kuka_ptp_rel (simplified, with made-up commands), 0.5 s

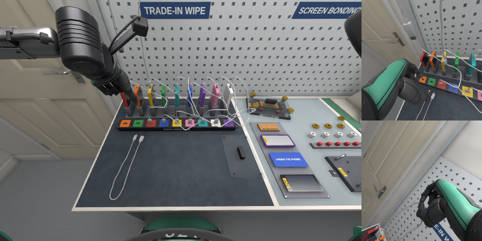R joints 113 16 -67 85 66 -58 38, 535 136 521, 43 38 -82, 62 54 57, 0, tips 18 38 107, 20 52 108, 7 44 65, -10 42 57, -22 41 52. L joints 124 55 -107 132 68 -89 121, 447 156 243, 18 -21 -96, -76 -65 0, 26, tips 15 -18 124, 15 -75 126, 6 -43 74, -10 -40 66, -21 -39 60. Torso joints 288. Base. Head 0 43. Camera 117 0 491, 67 0 -74, 0 -100 0

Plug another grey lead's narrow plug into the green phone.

R: PTP_REL {A1 -0.05, A2 0.07, A3 0.02, A4 -0.01, A5 0.04, A6 0.04, A7 -0.08}
L: PTP_REL {A1 -1.69, A2 -6.23, A3 0.49, A4 -6.23, A5 -0.07, A6 -1.40, A7 3.61}
L: GRIP(26.1)
